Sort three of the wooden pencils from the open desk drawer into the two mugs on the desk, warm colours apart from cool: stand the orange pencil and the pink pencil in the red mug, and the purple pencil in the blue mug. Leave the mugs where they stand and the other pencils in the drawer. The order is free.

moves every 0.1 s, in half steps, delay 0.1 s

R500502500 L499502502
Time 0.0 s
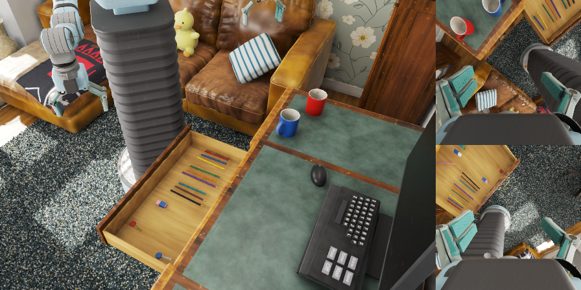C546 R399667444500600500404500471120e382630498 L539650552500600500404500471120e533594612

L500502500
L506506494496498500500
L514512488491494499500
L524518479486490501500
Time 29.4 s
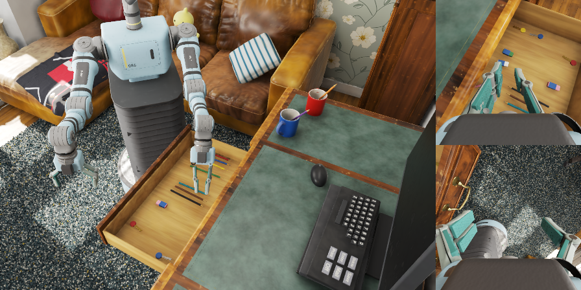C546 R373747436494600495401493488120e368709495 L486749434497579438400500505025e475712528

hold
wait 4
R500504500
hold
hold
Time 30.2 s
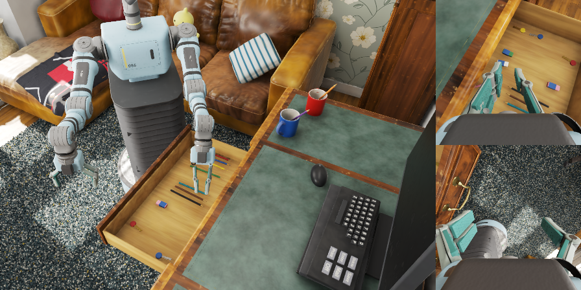C546 R373747436494600495401493488120e368709495 L485749434497579438400500505025e475712528

hold
R501506503 L500506500
R501516503e500514500 L500518500e501510498
R500534500e500528500 L500534500e501526498
R500550500e500540500 L500550500e500538500
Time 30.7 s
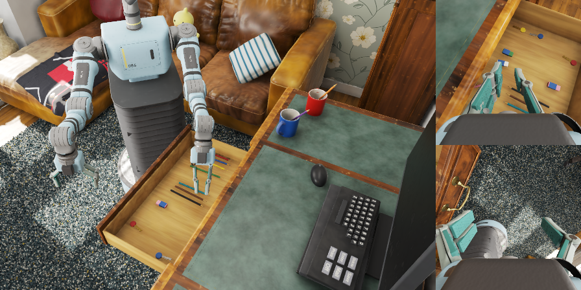C546 R373749436494600495401493488120e368713496 L485751434497579438400500505025e475715528

R501548498e500540500 L501548498e500538500
R500548500e500540500 L500548500e501538498
R500542500e498536499 L500540500e501536498
R500540500e499536497 L500540500e499536497
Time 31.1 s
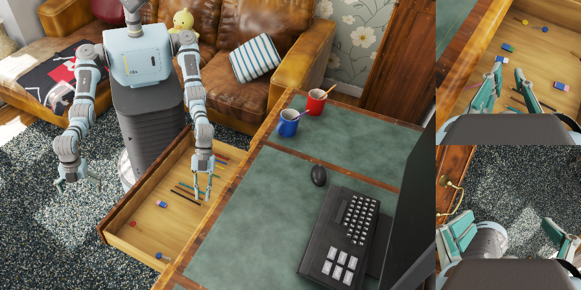C546 R373760436494600495401493488120e368722496 L486762434497579438400500505025e475724528

R500540500e499538497 L500542500e499538497
R500544500e500540500 L500544500e500540500
R500536500e499534497 L500536500e499536497
R500522500e499524497 L500524500e499528497
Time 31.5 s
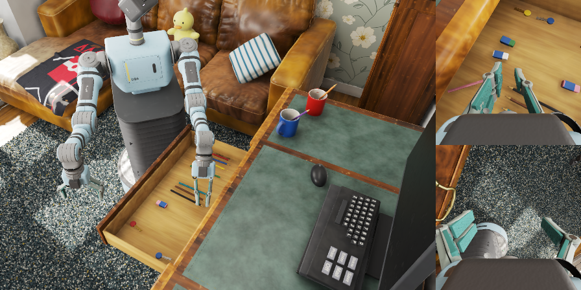C546 R373768436494600495401493488120e368731496 L486770434497579438400500505025e475733528

L500508500
hold
hold
hold
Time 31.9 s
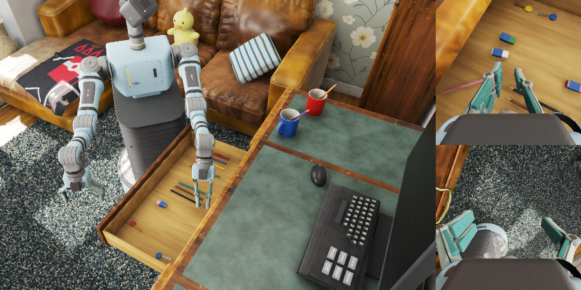C546 R373769436494600495401493488120e368732495 L486771434497579438400500505025e475735528

hold
L515514495494490494500
L531524491488480488500
L538528488486476485500
